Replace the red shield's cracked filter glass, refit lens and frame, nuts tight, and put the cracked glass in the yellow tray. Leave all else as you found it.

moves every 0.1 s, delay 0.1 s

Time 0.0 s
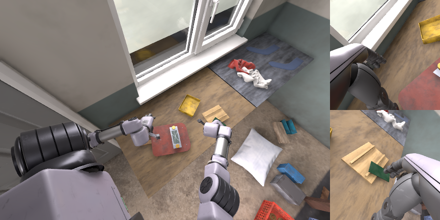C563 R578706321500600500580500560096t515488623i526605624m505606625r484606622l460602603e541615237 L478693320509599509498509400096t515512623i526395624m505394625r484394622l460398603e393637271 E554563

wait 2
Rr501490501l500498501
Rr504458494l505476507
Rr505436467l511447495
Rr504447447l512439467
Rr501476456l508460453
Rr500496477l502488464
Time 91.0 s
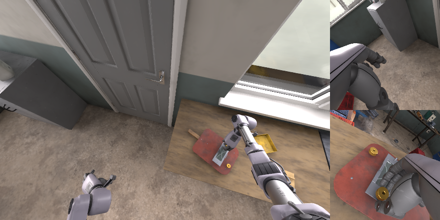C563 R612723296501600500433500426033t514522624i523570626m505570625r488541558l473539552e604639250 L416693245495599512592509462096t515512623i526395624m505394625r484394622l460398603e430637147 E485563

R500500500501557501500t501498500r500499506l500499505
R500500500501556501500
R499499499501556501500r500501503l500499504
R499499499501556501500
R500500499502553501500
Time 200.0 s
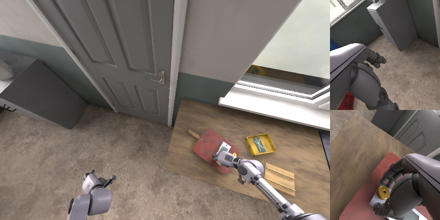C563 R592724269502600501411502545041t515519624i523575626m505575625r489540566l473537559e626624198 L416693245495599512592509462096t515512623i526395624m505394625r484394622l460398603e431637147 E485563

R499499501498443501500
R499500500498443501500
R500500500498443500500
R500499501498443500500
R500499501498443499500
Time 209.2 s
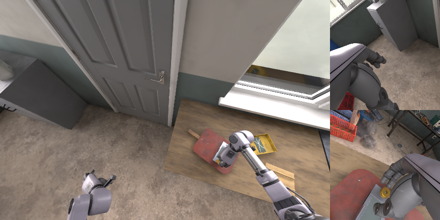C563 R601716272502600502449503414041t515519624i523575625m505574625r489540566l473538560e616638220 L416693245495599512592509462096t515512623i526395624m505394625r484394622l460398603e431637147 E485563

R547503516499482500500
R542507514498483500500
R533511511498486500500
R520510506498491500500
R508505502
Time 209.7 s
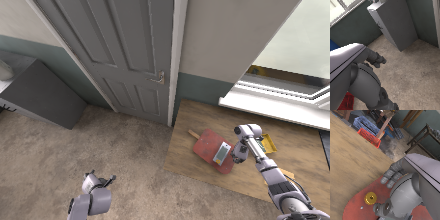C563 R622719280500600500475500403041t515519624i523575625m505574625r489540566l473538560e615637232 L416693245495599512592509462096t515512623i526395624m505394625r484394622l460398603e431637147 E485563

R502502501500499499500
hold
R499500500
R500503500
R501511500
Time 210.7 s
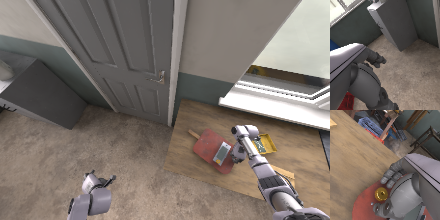C563 R623726280500600500478500403041t515519624i523575625m505574625r489540566l473538560e608640237 L416693245495599512592509462096t515512623i526395624m505394625r484394622l460398603e431637147 E485563

R500502500
hold
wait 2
Rt500503500i500497500m500497500
Rt500506500i499494500m500494500
Rt500509500i499491500m500491500
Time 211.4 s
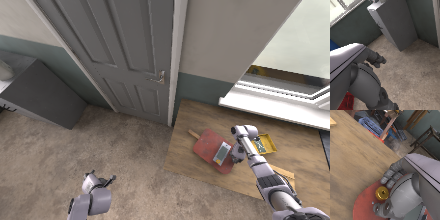C563 R623727280500600500478500403040t515519624i523575625m505574625r489540566l473538560e607641238 L416693245495599512592509462096t515512623i526395624m505394625r484394622l460398603e431637147 E485563

Rt500510500i499489500m500489500
Rt500510500i499489500m500489500
Rt500508500i500495500m500496500
R500499500t500502499i500498499
Rt501510497i500495498m500496498r500500498l500500498
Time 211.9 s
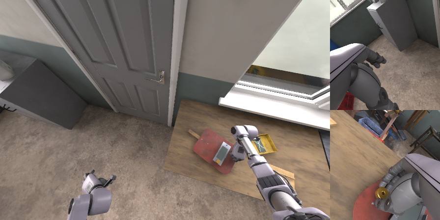C563 R623727280501600500478500403020t515528625i522563626m505562626r489540566l473538560e607641238 L416693245495599512592509462096t515512623i526395624m505394625r484394622l460398603e431637147 E485563

Rt502517494i499491497m500492496r500500497
Rt502520493i499490496m500491495l500500497
Rt502521493i499488496m500489495r500500497
Rm500490496r500500497l500500498
Rt502520494l500500498
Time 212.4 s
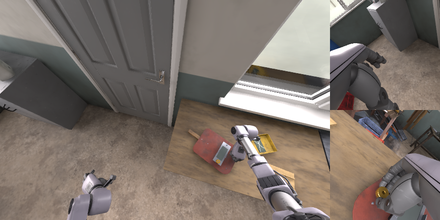C563 R623727280500600500478500403018t515530624i522563625m505562625r489540563l473538557e607641238 L416693245495599512592509462096t515512623i526395624m505394625r484394622l460398603e431637147 E485563

Rr500500497l500500498
hold
Rr500501497l500501498
hold
hold
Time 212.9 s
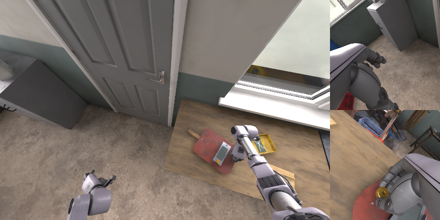C563 R623727280500600500478500403018t515530624i522563625m505562625r488541558l473538554e607641238 L416693245495599512592509462096t515512623i526395624m505394625r484394622l460398603e431637147 E485563

R500498500r500501499l500501498
R500495500
R501490500
R500485500r500501499l500501499
R496483506
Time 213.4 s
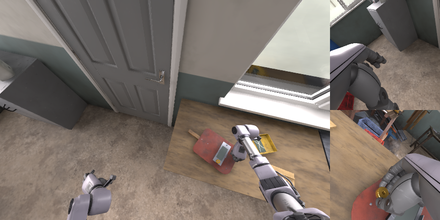C563 R623724280501600500478501403018t515530624i522563625m505562625r488542557l472539551e609640236 L416693245495599512592509462096t515512623i526395624m505394625r484394622l460398603e431637147 E485563

R490484518500499500500
R484488528500498501500
R481495532500497501500
R483500528
R486503523500498500500
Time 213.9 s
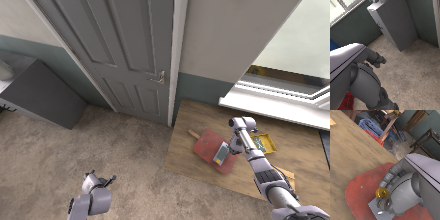C563 R616718291500600501481501402018t515530624i522563625m505562625r488543556l472540551e606641242 L416693245495599512592509462096t515512623i526395624m505394625r484394622l460398603e431637147 E485563

R491502515
R496501507
hold
hold
hold
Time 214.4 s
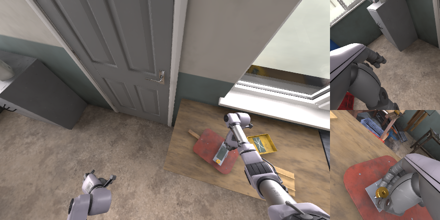C563 R613719297500600500482500402018t515530624i522563625m505562625r488543556l472540551e599641250 L416693245495599512592509462096t515512623i526395624m505394625r484394622l460398603e431637147 E485563

R500501500
R500503500499500499500
R500504500
R500503500
R500503500
R500503500
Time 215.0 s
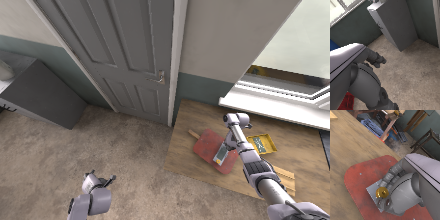C563 R613720296501600500482500402018t515530624i522563625m505562625r488543556l472540551e597642251 L416693245495599512592509462096t515512623i526395624m505394625r484394622l460398603e431637147 E485563

hold
R500501500
Rt503521493i499489497
hold
hold
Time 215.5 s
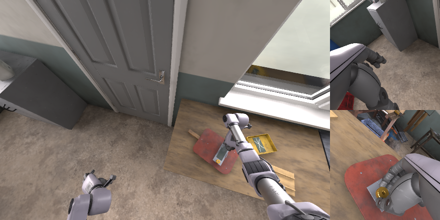C563 R613721297501600500482500402018t515530624i522563625m505562625r488543556l472540551e597642251 L416693245495599512592509462096t515512623i526395624m505394625r484394622l460398603e431637147 E485563

R500501500
R500503500
R500504500
R500504500500504500500
R501503500501523500500
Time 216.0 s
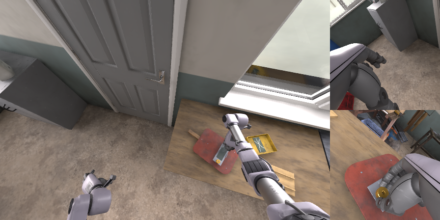C563 R613722297501600500482500402018t515530624i522563625m505562625r488543556l472540551e596642252 L416693245495599512592509462096t515512623i526395624m505394625r484394622l460398603e431637147 E485563

R501502500501544500500
R501503500500555500500
R501503500500558501500
R501503500501557501500
R501503500501557500500
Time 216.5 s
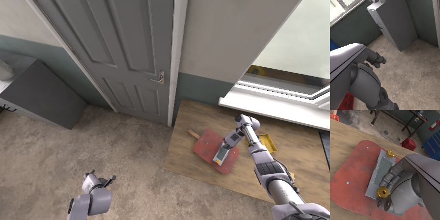C563 R613723297501600499420500440017t515530624i522563625m505562625r488543556l472540551e609637248 L416693245495599512592509462096t515512623i526395624m505394625r484394622l460398603e430637147 E485563

R501503500501557500500
R501503500502558501500
R501503499502557501500
R500503498501555500500
R500503498501549500500
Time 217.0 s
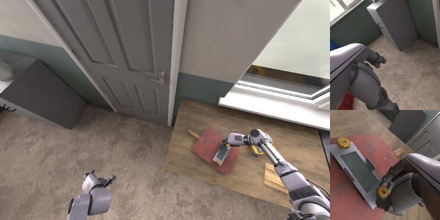C563 R613723297501600499407501537017t515530624i522564625m505562625r488543556l472540551e627627227 L416693245495599512592509462096t515512623i526395624m505394625r484394622l460398603e430637147 E485563

R500503499501542500500
R500503499501537500500
R500502499501535500500
R500502499501535500500
R500503499501534500500
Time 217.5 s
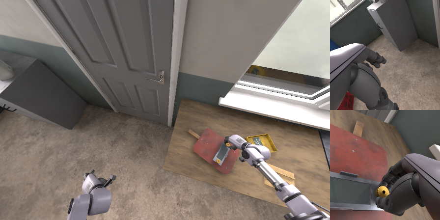C563 R613723297500600499459501591017t516530624i522563625m505561625r488543556l472540551e625628209 L416693245495599512592509462096t515512623i526395624m505394625r484394622l460398603e430637147 E485563

R499503499501536499500
R499502499501539499500
R499502499501540499500
R500503499501545499500
R500503499500552500500
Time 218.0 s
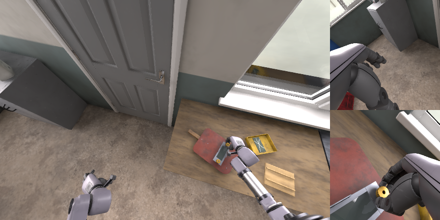C563 R613723297500600499524501597017t515530624i522563625m505562625r488543556l472540551e612637201 L416693245495599512592509462096t515512623i526395624m505394625r484394622l460398603e431637147 E485563

R500503499500557500500
R500503500500558499500
R500503499500558499500
R500502499499559499500m500492497
R500502499499558499500
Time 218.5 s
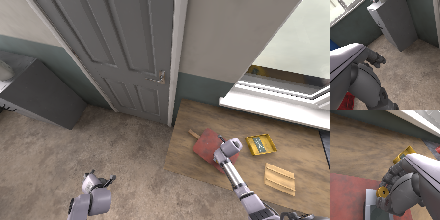C563 R613723297499600501595500533017t515530624i522563625m505561625r488543556l472540551e594648211 L416693245495599512592509462096t515512623i526395624m505394625r484394622l460398603e431637147 E485563

R500502499499557500500
R500501499499557500500
R500500499499558500500
R500500499499542500500
R500500499498520500500
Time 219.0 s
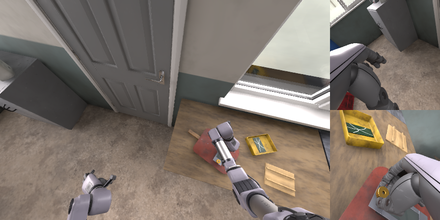C563 R613723297500600501576501434017t515530624i522563625m505561625r488543556l472540551e587650236 L416693245495599512592509462096t515512623i526395624m505394625r484394622l460398603e431637147 E485563

hold
hold
R500500499500500500500t503520493
Rt501510498i500495499m500496499
R500500499500501500500t500499500i500501500m500499500
Rm500501500
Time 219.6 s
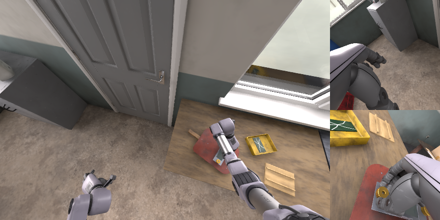C563 R613723297500600500563500422018t515530624i522563626m505562625r488543556l472540551e587649240 L416693245495599512592509462096t515512623i526395624m505394625r484394622l460398603e431637147 E485563

R500500500500500500500
Rt500500499i500501500m500501500
R500500500500497500500t500499500i500502500m500502500
R500500500500478500500t500495500i501506500m500507500r500500501l500500501
R500500500500456500500t500491500i501509500m500511500r500499505l500499504
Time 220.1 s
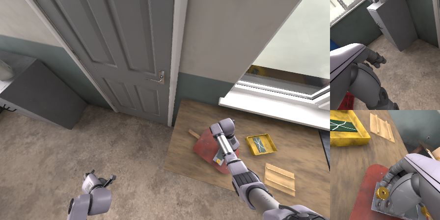C563 R613723297500600500566500425023t515527624i522566626m505564625r488543556l472540551e587649240 L416693245495599512592509462096t515512623i526395624m505394625r484394622l460398603e431637147 E485563

R499500498500445500500i501508500m500511500r500497506
R500500499500443500500t500496500m500506500r500497507l500499504
R501499500500442500500r500499505l500499504
R500499500501443500500r500500504l500499504
R500500500501444500500l500499503
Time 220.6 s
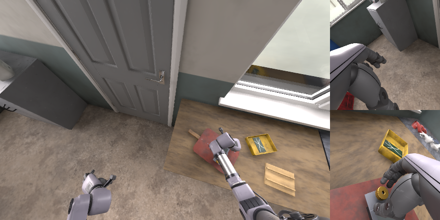C563 R613723297500600499599500515041t515519624i523575626m505575625r489540564l473539557e590650218 L416693245495599512592509462096t515512623i526395624m505394625r484394622l460398603e430637147 E485563

R500500500501444500500l500499502
R501499500501443500500
R500499500501443501500
R500499500501448501500
R500499501501454501500
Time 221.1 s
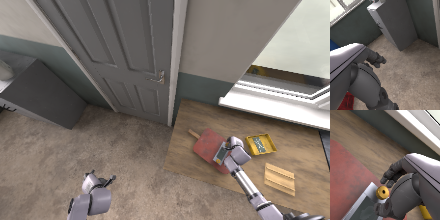C563 R613723296501600499539501592041t515519624i523575626m505575625r489540566l473538559e607641201 L416693245495599512592509462096t515512623i526395624m505394625r484394622l460398603e430637147 E485563

R501499500501459501500
R501499501500462501500
R502499501500464501500
R500499501500465501500
R501499500500465500500
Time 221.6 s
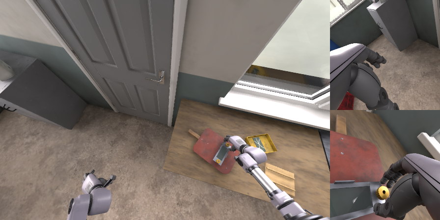C563 R613723296501600500470500595041t515519624i523575626m505575625r489540566l473538559e621631205 L416693245495599512592509462096t515512623i526395624m505394625r484394622l460398603e430637147 E485563

R500499501499464500500
R500499501499463501500
R499498502499458501500
R499498501499451501500
R499498502499445501500
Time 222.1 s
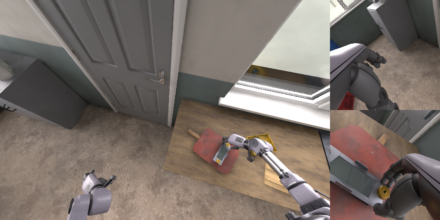C563 R613723296502600500416501554041t515519624i523575626m505575625r489540566l473538559e629625220 L416693244495599512592509462096t515512623i526395624m505394625r484394622l460398603e431637147 E485563

R500498501499443501500
R499499501499442501500
R499499501498444500500
R499499501498442500500
R500499500498442499500
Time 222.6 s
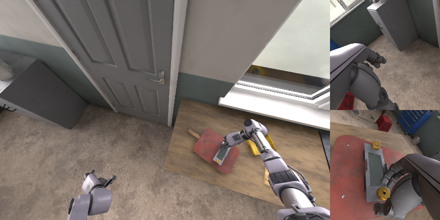C563 R613723297500600501410501455041t515519624i523575626m505575625r489540566l473538559e616634242 L416693245495599512592509462096t515512623i526395624m505394625r484394622l460398603e431637147 E485563

R499500500499443499500
R499500500499444499500
R499499500498460499500
R499499501499482499500
R501499501
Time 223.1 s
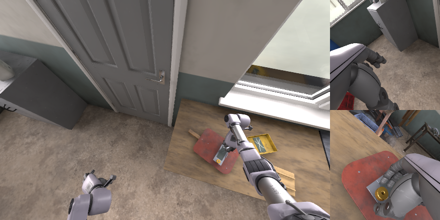C563 R613723296499600500476500403041t515519624i523575626m505575625r489540566l473538559e597641252 L416693245495599512592509462096t515512623i526395624m505394625r484394622l460398603e431637147 E485563

R501499500500499499500
hold
Ri500498500m500499500
Rt500504500i500495500m500496500
R500500500499499500500t500507500i499492500m500492500
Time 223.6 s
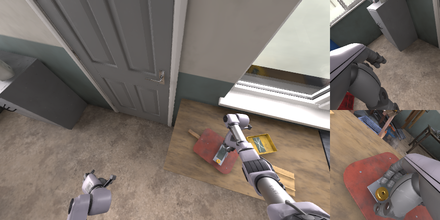C563 R613723297500600500478500402040t515519624i523574626m505575625r489540566l473538559e597641252 L416693245495599512592509462096t515512623i526395624m505394625r484394622l460398603e431637147 E485563

Rt500510500i499490500m500490500
R499500500500499500500t500511500i499489500m500489500
Rt500510500i499494500m500495500
R500500500500498500500t500497500i500498499m500495500
R500501500t501505498i500494498m500498499
